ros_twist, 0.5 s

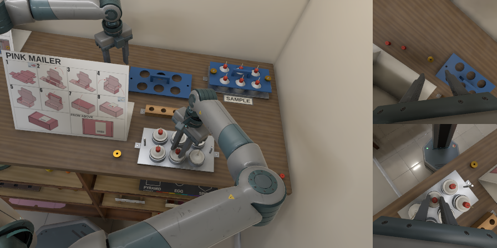R 587 -201 69, -25 7 -96, 26 96 0, 30. L 733 202 131, 0 0 -100, 97 -26 0, 67. Base. Camera 171 -388 950, 50 21 -84, 55 -83 12

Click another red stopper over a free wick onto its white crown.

right_twist: {linear: {x: 0.000, y: -0.001, z: 0.033}, angular: {x: 0.00, y: 0.00, z: 0.00}}
right_gripper: {position: 0.030}
left_twist: {linear: {x: -0.001, y: 0.000, z: 0.001}, angular: {x: 0.00, y: 0.00, z: 0.00}}
left_gripper: {position: 0.067}
cmd_vel: {linear: {x: 0.000, y: 0.000}, angular: {z: 0.000}}
